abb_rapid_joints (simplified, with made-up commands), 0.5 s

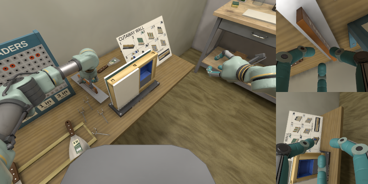R joints 57 74 -64 128 46 -64 -99, 556 -344 309, 86 7 -50, -50 -4 -86, 36, tips 0 -26 147, 22 13 147, -23 13 147. L joints 67 28 -78 64 72 -96 29, 668 305 101, 31 35 -88, -76 65 0, 33, tips 0 25 145, 21 -12 145, -21 -12 145. Torso joints 464. Base. Head 0 52. Camera 102 -1 694, 62 0 -79, 0 -100 0
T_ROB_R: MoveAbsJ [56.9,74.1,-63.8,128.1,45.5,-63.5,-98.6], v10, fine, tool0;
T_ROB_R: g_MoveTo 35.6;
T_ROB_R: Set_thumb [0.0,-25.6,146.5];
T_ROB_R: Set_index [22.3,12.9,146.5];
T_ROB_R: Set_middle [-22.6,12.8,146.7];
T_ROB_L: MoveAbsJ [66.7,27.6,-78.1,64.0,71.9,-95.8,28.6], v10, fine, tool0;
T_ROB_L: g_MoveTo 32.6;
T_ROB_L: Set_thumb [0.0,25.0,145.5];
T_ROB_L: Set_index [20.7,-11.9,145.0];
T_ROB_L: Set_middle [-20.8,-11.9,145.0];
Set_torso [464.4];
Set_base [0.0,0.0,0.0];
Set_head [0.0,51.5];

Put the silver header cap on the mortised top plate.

T_ROB_R: g_MoveTo 35.8;
T_ROB_R: Set_thumb [0.0,-25.3,146.6];
T_ROB_R: Set_index [22.9,13.1,146.7];
T_ROB_R: Set_middle [-22.7,12.8,146.7];
T_ROB_L: MoveAbsJ [64.4,23.7,-78.0,50.6,66.6,-84.1,18.7], v150, fine, tool0;
T_ROB_L: g_MoveTo 36.8;
T_ROB_L: Set_thumb [0.0,26.2,146.3];
T_ROB_L: Set_index [22.9,-13.4,146.7];
T_ROB_L: Set_middle [-22.9,-13.4,146.7];
Set_base [-0.1,0.0,0.0];
